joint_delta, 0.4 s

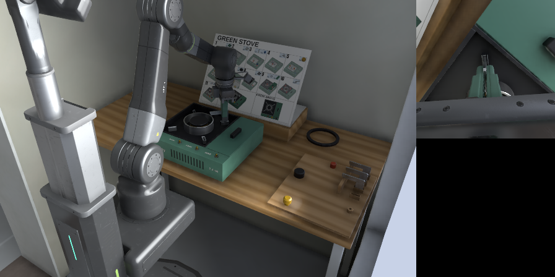R joints -4 31 91 0 59 51, 522 -29 116, 0 0 -100, -73 -69 0, 3. Torso joints 374. Base. Camera -581 -654 829, 71 45 -55, 53 -85 -1

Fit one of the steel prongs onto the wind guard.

R501509504500487499497
